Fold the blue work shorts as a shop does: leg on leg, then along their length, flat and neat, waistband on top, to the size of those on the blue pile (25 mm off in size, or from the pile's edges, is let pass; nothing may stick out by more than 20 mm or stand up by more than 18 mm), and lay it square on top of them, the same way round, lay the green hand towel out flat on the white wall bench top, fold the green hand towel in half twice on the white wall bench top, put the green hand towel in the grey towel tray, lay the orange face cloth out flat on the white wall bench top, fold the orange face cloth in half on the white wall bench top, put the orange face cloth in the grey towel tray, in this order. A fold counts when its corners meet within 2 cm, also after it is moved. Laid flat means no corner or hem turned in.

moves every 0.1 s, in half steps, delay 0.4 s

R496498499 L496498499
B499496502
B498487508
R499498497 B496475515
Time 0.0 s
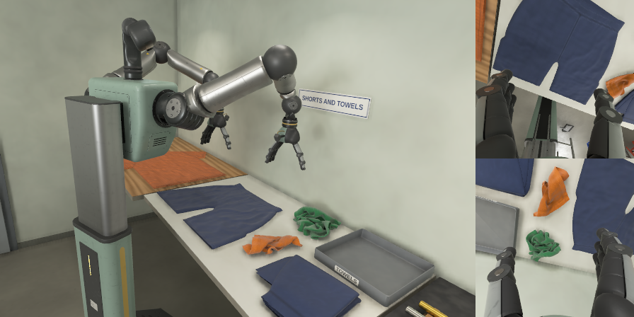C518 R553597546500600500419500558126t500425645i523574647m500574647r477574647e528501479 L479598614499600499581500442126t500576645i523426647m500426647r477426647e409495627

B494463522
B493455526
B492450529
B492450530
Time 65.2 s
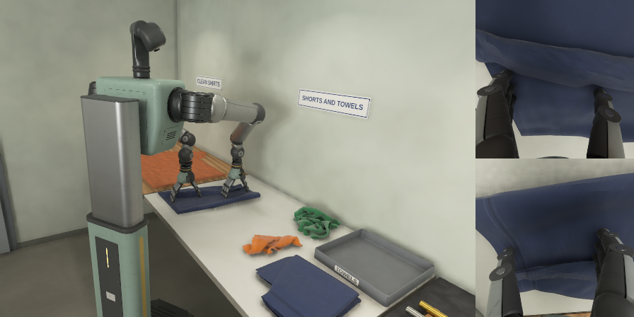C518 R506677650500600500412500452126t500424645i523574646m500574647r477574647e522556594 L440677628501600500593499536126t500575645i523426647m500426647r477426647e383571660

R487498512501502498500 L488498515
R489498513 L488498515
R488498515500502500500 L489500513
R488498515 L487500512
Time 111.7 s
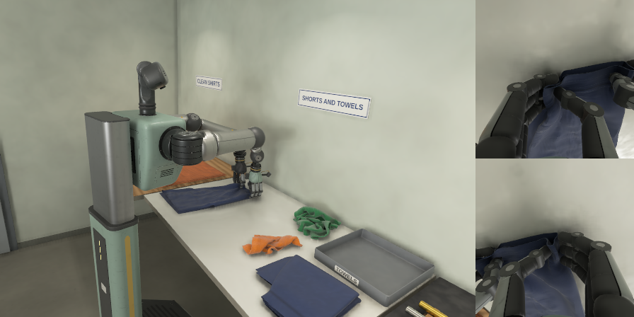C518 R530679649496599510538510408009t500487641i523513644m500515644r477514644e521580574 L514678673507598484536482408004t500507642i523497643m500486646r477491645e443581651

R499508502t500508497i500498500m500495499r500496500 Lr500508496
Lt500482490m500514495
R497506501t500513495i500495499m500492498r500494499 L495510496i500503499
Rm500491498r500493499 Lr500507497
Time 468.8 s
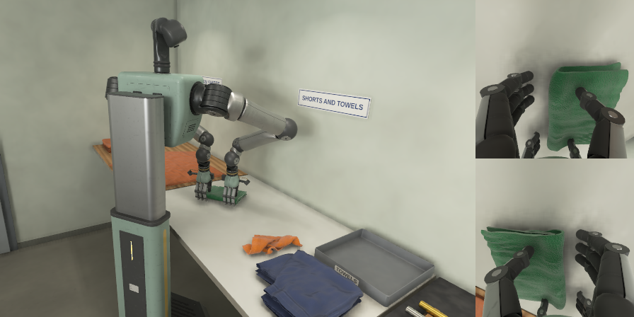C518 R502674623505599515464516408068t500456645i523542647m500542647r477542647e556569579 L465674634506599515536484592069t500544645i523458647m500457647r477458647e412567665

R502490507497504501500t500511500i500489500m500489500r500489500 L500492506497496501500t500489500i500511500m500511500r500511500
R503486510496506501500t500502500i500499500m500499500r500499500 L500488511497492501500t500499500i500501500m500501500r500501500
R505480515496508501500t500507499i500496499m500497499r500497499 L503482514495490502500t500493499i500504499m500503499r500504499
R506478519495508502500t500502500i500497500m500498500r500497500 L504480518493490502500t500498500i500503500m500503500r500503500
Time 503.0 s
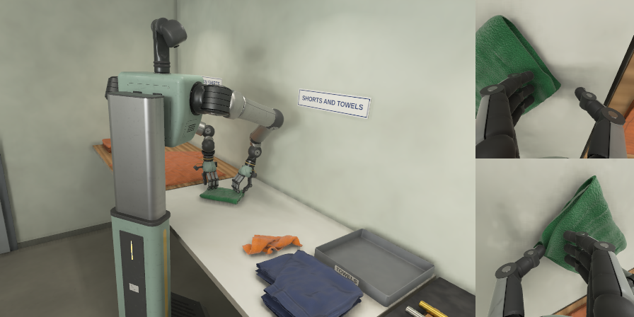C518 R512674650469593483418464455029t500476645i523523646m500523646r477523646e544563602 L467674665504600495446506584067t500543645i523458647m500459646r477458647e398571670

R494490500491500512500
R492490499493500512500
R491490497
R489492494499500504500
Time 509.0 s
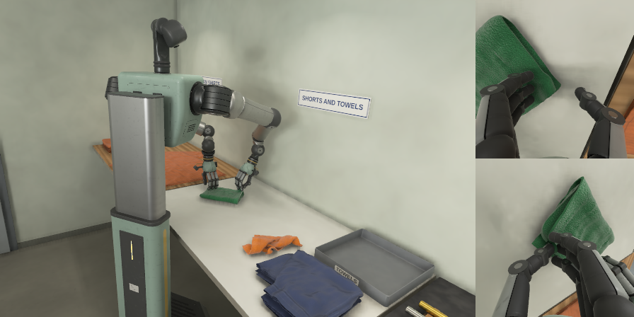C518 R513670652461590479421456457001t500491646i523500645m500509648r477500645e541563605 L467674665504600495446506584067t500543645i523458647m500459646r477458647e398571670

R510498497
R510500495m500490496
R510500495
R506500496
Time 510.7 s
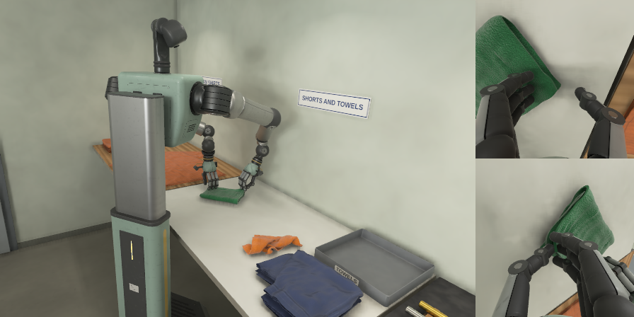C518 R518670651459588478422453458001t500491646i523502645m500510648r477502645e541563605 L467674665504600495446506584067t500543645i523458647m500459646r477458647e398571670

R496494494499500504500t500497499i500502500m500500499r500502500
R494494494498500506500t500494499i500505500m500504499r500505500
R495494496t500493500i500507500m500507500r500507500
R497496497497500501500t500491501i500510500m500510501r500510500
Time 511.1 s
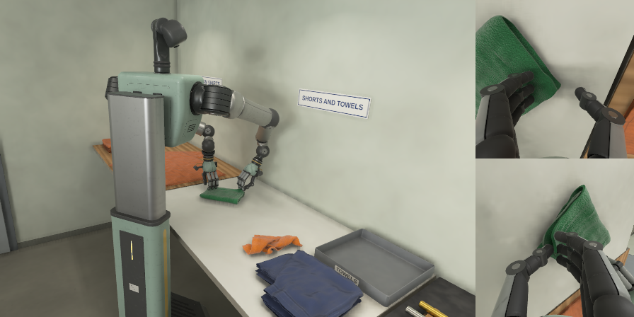C518 R517670651455586476424449459004t500489645i523509646m500510646r477509646e540563607 L467674665504600495446506584067t500543645i523458647m500459646r477458647e398571670

R503496499t500490501i500511500m500511501r500511500
R506498500499500502500t500491501i500509501m500509501r500509501
R510498502t500494500i500506500r500506500
R515500501499500502500
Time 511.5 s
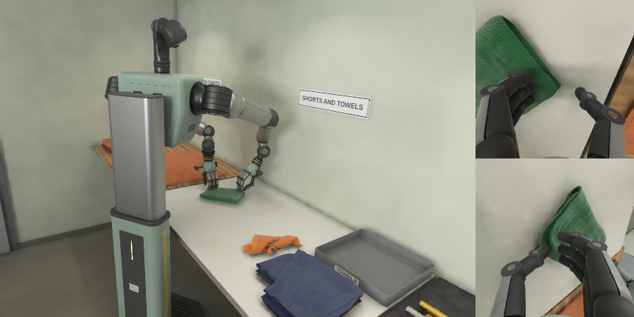C518 R516669650453585475426447460014t500483644i523515646m500514646r477514646e539564607 L467674665504600495446506584067t500543645i523458647m500459646r477458647e398571670

R514500503i500501500r500501500
R512502502497500501500
R512506502
R508508501499500502500
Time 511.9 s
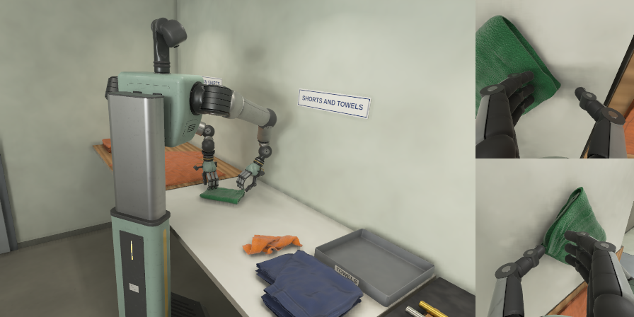C518 R519669651452584474426445460032t500474645i523525647m500524647r477524647e537564609 L467674665504600495446506584067t500543645i523458647m500459646r477458647e398571670

R504510499
R503512499
R499514497
R495510496
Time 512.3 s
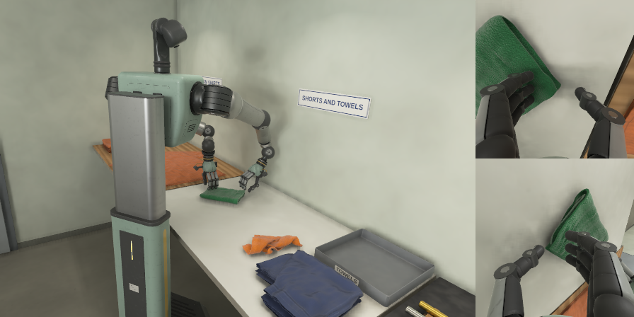C518 R522671652451583473427444461033t500473645i523525647m500525647r477525647e530566614 L467674665504600495446506584067t500543645i523458647m500459646r477458647e398571670

R495506496
hold
R498498495
hold
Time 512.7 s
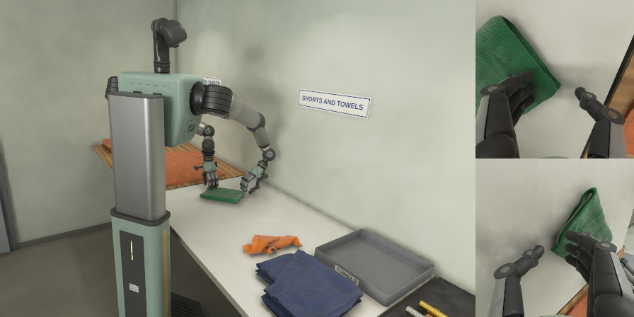C518 R523674652450582472428443461034t500473645i523525647m500525647r477525647e525570616 L467674665504600495446506584067t500543645i523458647m500459646r477458647e398571670

hold
hold
hold
R496496494
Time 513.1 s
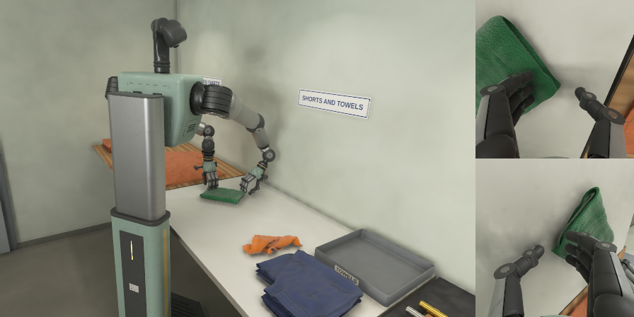C518 R523675652450582472427443461034t500473645i523525647m500525647r477525647e524571616 L467674665504600495446506584067t500543645i523458647m500459646r477458647e398571670

R494496494
hold
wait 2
R491496495502500501500
R487496495
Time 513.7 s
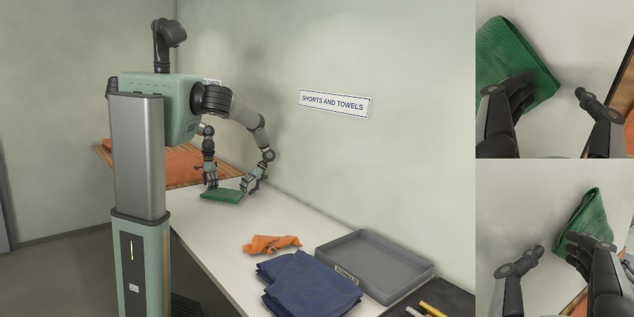C518 R523675652450582473427443461034t500473645i523525647m500525647r477525647e524571616 L467674665504600495446506584067t500543645i523458647m500459646r477458647e398571670

R485498495
R485498495
R483496494
R486496493
R486498493e504498499
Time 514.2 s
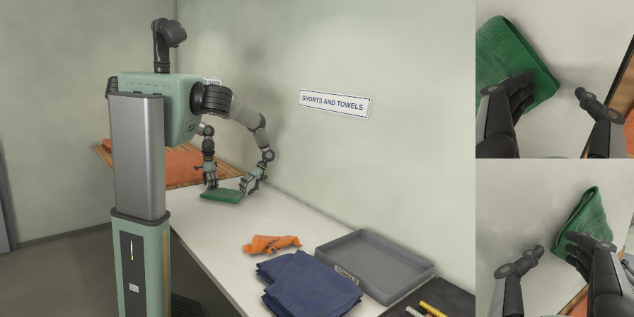C518 R522675652450582473428443461034t500473645i523525647m500525647r477525647e525570615 L467674665504600495446506584067t500543645i523458647m500459646r477458647e398571670

R486498491499500502500e502498501
R486496491e499500504
R488496493499500502500e494500504
R488496493e497502503
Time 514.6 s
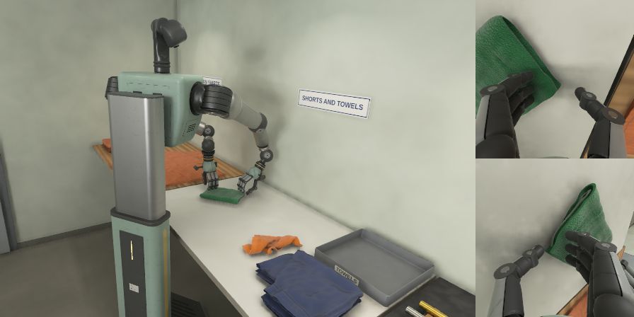C518 R519675652450582473428443461034t500473645i523525647m500525647r477525647e527570614 L467674665504600495446506584067t500543645i523458647m500459646r477458647e398571670

R492494493e499502502
R493494491e501502503
Re499500504
R492496493
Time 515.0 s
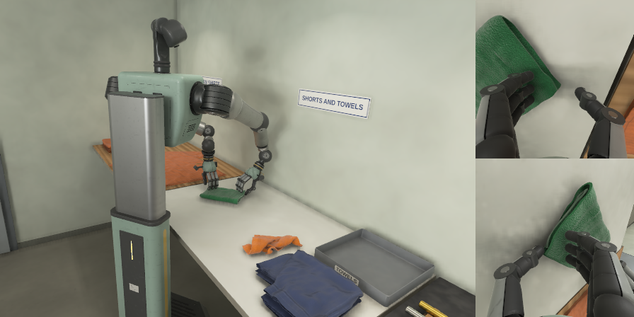C518 R517675651449581473429442461034t500473645i523525647m500525647r477525647e529569614 L467674665504600495446506584067t500543645i523458647m500459646r477458647e398571670

R491494495
R493492495
R494492494
R494494494
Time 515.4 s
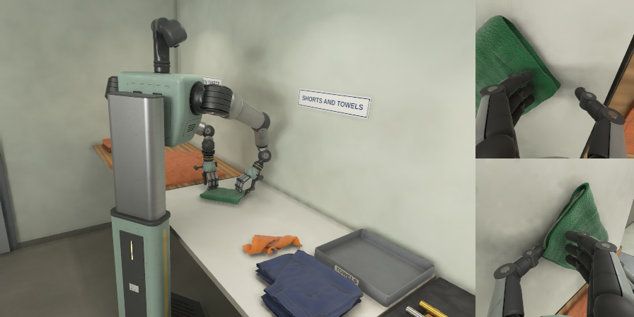C518 R516675650449581473429442461034t500473645i523525647m500525647r477525647e530569613 L467674665504600495446506584067t500543645i523458647m500459646r477458647e398571670

R494494494
R491494495
R492494493
R494494494
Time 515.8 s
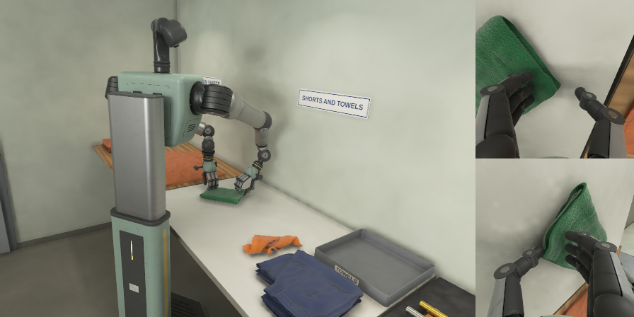C518 R515674650449582473428442461034t500473645i523525647m500525647r477525647e532568611 L467674665504600495446506584067t500543645i523458647m500459646r477458647e398571670

R493494495501500498500
R491494495
R490494492501498498500
R490494492501500498500
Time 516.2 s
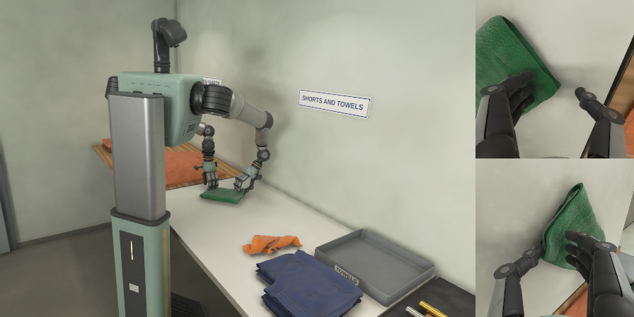C518 R514673649449582473428442461034t500473645i523525647m500525647r477525647e534567610 L467674665504600495446506584067t500543645i523458647m500459646r477458647e398571670

R492494493501500498500
R492496493501500498500
R489496494
R488496491501500498500
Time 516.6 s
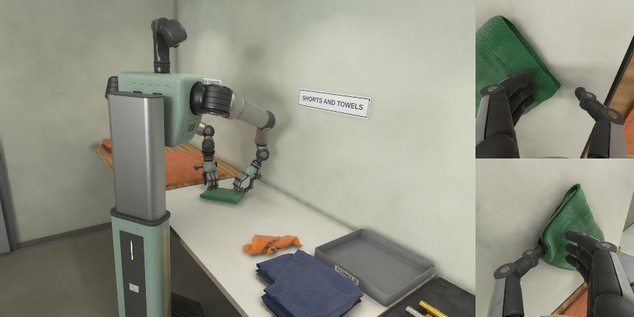C518 R513672649450582473428443460034t500473645i523525647m500525647r477525647e536566609 L467674665504600495446506584067t500543645i523458647m500459646r477458647e398571670

R490496492
R492496493501500498500
hold
hold
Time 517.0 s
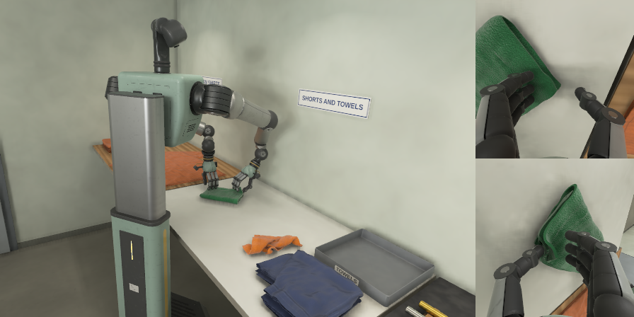C518 R511672648451583473427444460034t500473645i523525647m500525647r477525647e539566606 L467674665504600495446506584067t500543645i523458647m500459646r477458647e398571670

hold
hold
hold
R498500499
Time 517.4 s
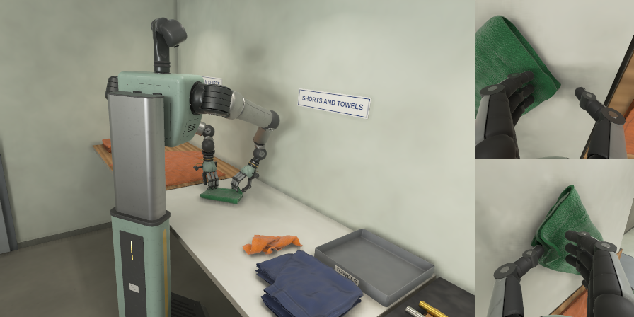C518 R510671647452584474426445460034t500473645i523525647m500525647r477525647e540565605 L467674665504600495446506584067t500543645i523458647m500459646r477458647e398571670

hold
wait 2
R497496497503500499500
R497494497504500495500
R497494497502500494500
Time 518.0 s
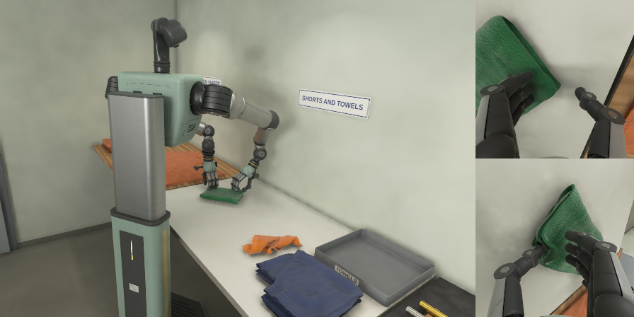C518 R510672647452584474427445460034t500473645i523525647m500525647r477525647e540566606 L467674665504600495446506584067t500543645i523458647m500459646r477458647e398571670

R496494499502500494500
R496494499504500495500
R497494497504500495500
R497494497503500492500
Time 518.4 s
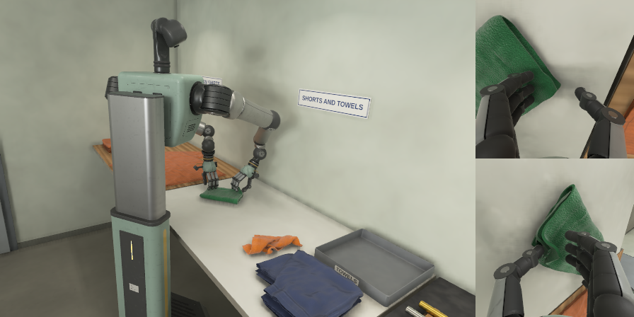C518 R510671647453585475426447459034t500473645i523525647m500525647r477525647e541565604 L467674665504600495446506584067t500543645i523458647m500459646r477458647e398571670

R495496496503500492500
R495496496504500495500
R495496496504500495500
R497496497
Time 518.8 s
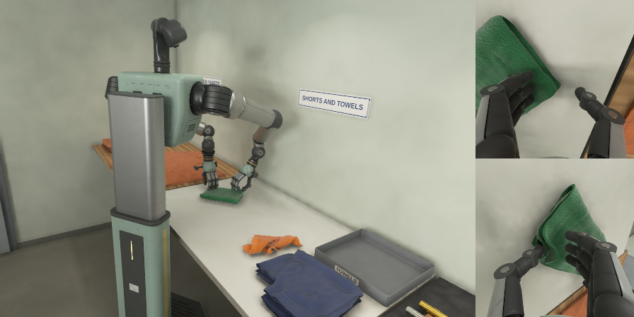C518 R510671647456587477424451458034t500473645i523525647m500525647r477525647e543564603 L467674665504600495446506584067t500543645i523458647m500459646r477458647e398571670

hold
hold
hold
R496498501501500496500m500499500
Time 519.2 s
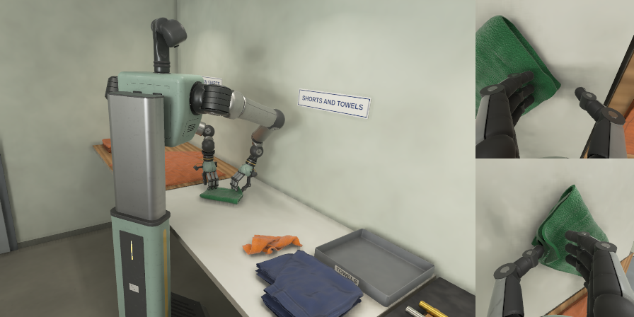C518 R510670647461590479421456457034t500473645i523525647m500525647r477525647e546563600 L467674665504600495446506584067t500543645i523458647m500459646r477458647e398571670

R496500501503500492500t500503499i500498499m500498499r500498499
R497500501t500501500i500498500m500498500r500499500
R502500501t500504500i500495500m500495500r500495500
R502500501
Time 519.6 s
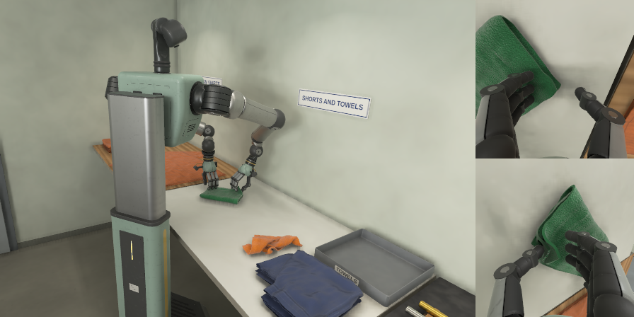C518 R510670647461590479421456457034t500473645i523525647m500525647r477525647e546563600 L467674665504600495446506584067t500543645i523458647m500459646r477458647e398571670

R504502501t500504500i500495500m500495500r500495500
Rt500504500i500495500m500495500r500495500
R502500501t500504500i500495500m500495500r500495500
R502500501t500504500i500495500m500495500r500495500
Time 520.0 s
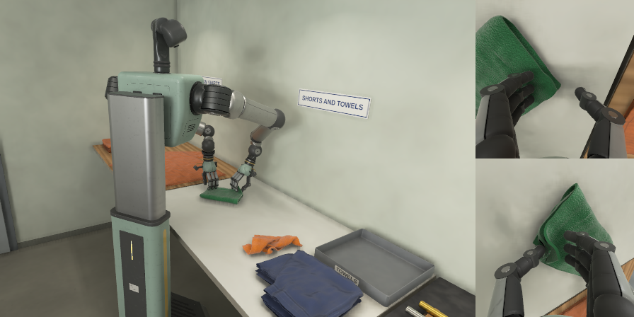C518 R510671647464591480420459456028t500476645i523522647m500522647r477522646e546563600 L467674665504600495446506584067t500543645i523458647m500459646r477458647e398571670

R502500501t500504500i500495500m500495500r500495500
R502500501t500504500i500495500m500495500r500495500
R502500501t500504500i500495500m500495500r500495500
Rt500504500i500495500m500495500r500495500
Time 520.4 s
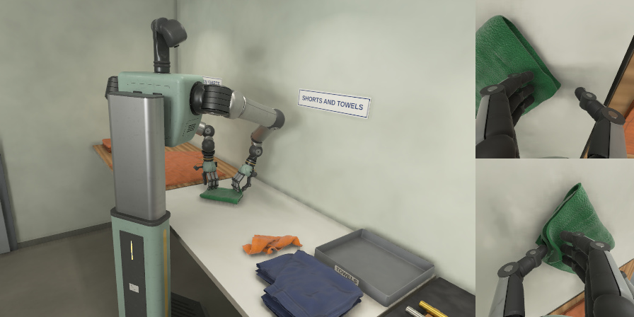C518 R511671648464591480420459456018t500480645i523517647m500516647r477517647e545563601 L467674665504600495446506584067t500543645i523458647m500459646r477458647e398571670

Rt500504500i500495500m500495500r500495500
Rt500504500i500495500m500495500r500495500
Rt500505500i500494500m500494500r500495500
Rt500505500i500494500m500493499r500495500
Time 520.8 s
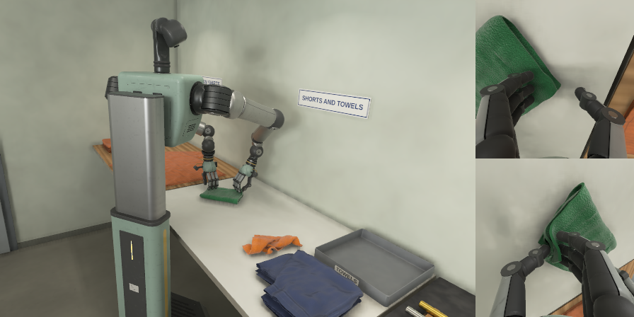C518 R512672648464591480420459456009t500484645i523511647m500510647r477511647e545563602 L467674665504600495446506584067t500543645i523458647m500459646r477458647e398571670

Rt500506500i500494500m500492499r500495500
Rt500504498i500498499m500495498r500499499
Rt500511496i500495498m500491497r500496498
Rt500517493i500492496m500488495r500493497
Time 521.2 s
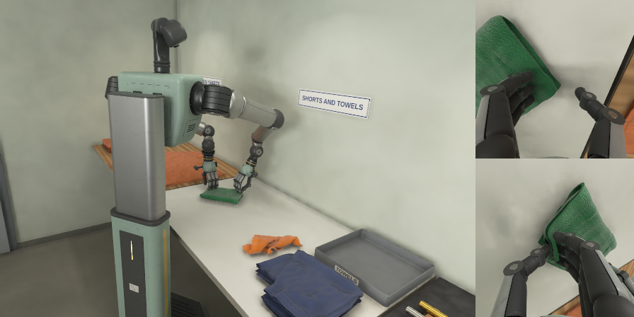C518 R512672648464591480420459456004t500486646i523505647m500507648r477505647e545563602 L467674665504600495446506584067t500543645i523458647m500459646r477458647e398571670

Rt500519491i500491496m500487494r500492497
hold
Rm500486494
hold
Rt500517492i500496498m500486494r500498499
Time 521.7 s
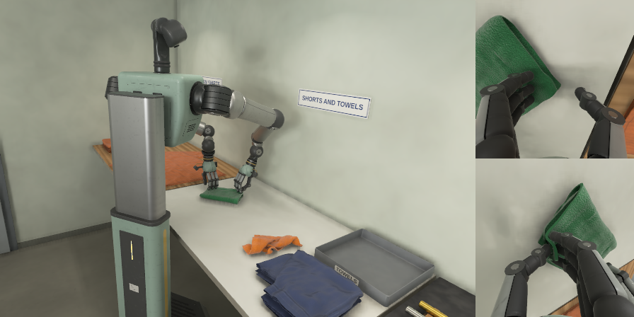C518 R512672648464591480420459456002t500487646i523501646m500507649r477501646e545563602 L467674665504600495446506584067t500543645i523458647m500459646r477458647e398571670

Rt500512495i500501499m500491496r500503500
R494498498501498498500t500507497i500505500m500496497r500507501
R492498497t500500499i500512501m500503498r500513502
R493496495t500495499i500515501m500507498r500515502
R495494496t500492499i500516501m500508498r500513501
R494492498t500492500i500510501m500507499r500508501
